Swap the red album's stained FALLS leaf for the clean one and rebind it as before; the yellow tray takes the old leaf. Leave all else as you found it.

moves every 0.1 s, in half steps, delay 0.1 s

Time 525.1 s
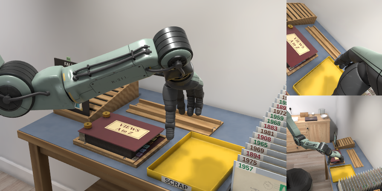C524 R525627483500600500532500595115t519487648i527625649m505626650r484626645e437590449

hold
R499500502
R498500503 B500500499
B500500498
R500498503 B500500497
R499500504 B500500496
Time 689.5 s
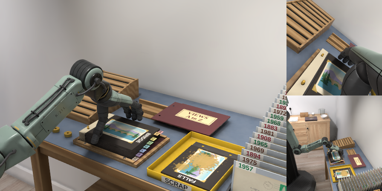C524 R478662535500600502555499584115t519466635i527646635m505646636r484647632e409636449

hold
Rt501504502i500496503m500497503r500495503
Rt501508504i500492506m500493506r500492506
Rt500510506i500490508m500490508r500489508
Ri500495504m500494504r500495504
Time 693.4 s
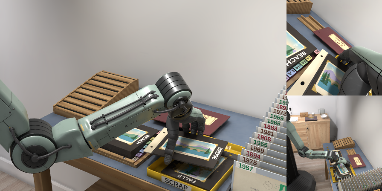C524 R529660505497600504541498591115t520473640i527638642m505638643r484638639e442625450

R533524481
R516518491499500498500
R505510496
hold
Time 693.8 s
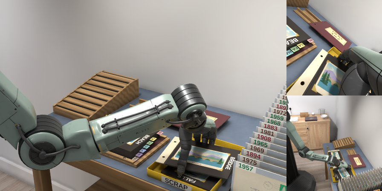C524 R536665502497600504540498592115t520473640i527638642m505638643r484638639e448622449

hold
R498500501
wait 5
Rt497503501i500496502m500497501r500499500
Rt501500500i500500501m500500501r500500501
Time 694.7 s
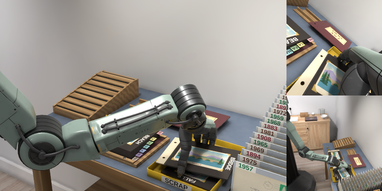C524 R536665502498600503540498592115t520473640i528639641m505638643r484638639e448622449

Rt500499500i500500499m500501500r500501500
Rt500499499i500500499m500500499r500500499
Rt499499499i500500499m500500498r500501498
Rt498498499i500501499m500501498
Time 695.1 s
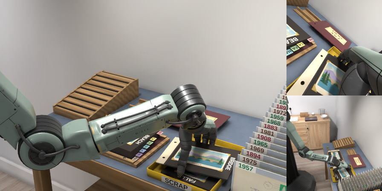C524 R536665502498600503540498592115t520472639i528640640m505640642r484640638e448622449

Rt498495497i500505496m500505496r500506496
Rt498493495i500507494m500508493r500507494
Rt501495497i500504496m500505495r500505496
Rt501500499m500502498
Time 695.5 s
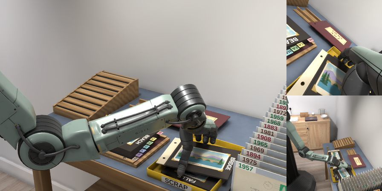C524 R536665502498600503540498592115t518465635i528646635m505646636r484646633e448622449

R499490503m500499500
R498472501
R495460502
R488460507
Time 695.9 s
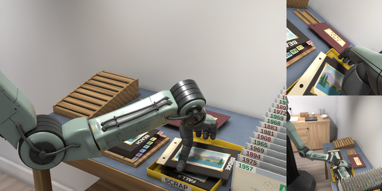C524 R535659502498600503540498592115t519466635i528646635m505646636r484647632e448622449

R474468516
R458480523500504500500
R438492534500506500500
R422498546498508501500
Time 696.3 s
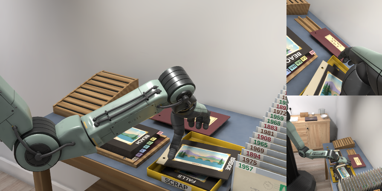C524 R529655506498600504542497591115t519466635i528646635m505646636r484647632e445624450

R413500550497508499500
R411500550499508498500
R411500550500506500500
R413500550500506500500
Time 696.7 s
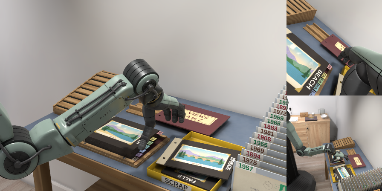C524 R509655517500600503548498588115t519466635i528646635m505646636r484647632e430630451

R412500552500508500500
R412500552498508501500
R416502548498506501500
R426502541500506500500
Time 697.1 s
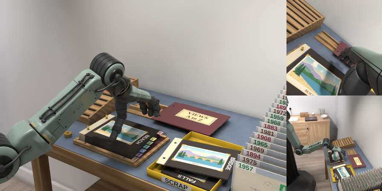C524 R490654528500600501553499585115t519466635i528646635m505646636r484647632e418634452

R442508532500506500500
R461518521
R479528512
R491536504
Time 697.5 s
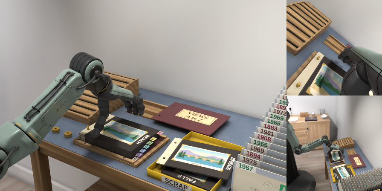C524 R478658534501600501556499583115t519466635i528646635m505646636r484647632e410636450

R498530501
hold
hold
hold
